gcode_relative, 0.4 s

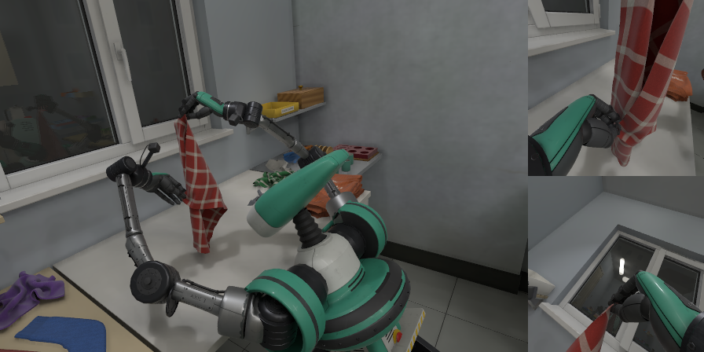R 613 16 1292, 81 42 -42, 37 19 91, 0, tips 12 44 124, 21 50 125, 5 52 126, -13 47 122, -28 49 110. L 606 77 1042, -46 -44 -77, -74 67 6, 0, tips 16 -51 120, 22 -57 126, 4 -52 123, -13 -50 122, -27 -52 110. Base. Camera -220 649 1442, 60 -72 -35, -79 -61 -9

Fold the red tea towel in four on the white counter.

T2 G91 G1 X2.8 Y19.5 Z5.5 A0.2 B-4.6 C3.0 S0.0
